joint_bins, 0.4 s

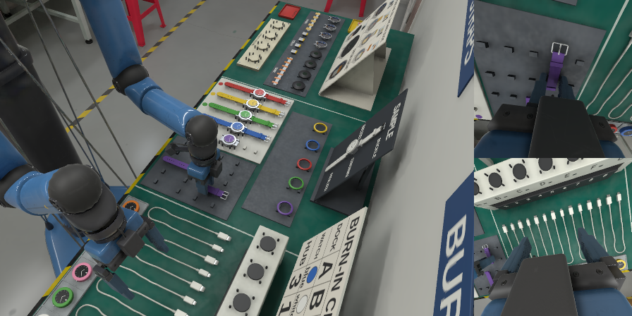R joints 2 10 122 0 -110 0, 527 -227 191, 38 0 -92, -2 -100 0, 94. L joints -18 7 97 0 -104 22, 458 91 20, 0 0 -100, 7 -100 0, 27. Torso joints 702. Camera 796 -383 858, -29 56 -78, 88 48 2

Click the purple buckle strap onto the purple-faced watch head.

128 128 128 128 128 128 255 128 128 127 128 129 128 0 128
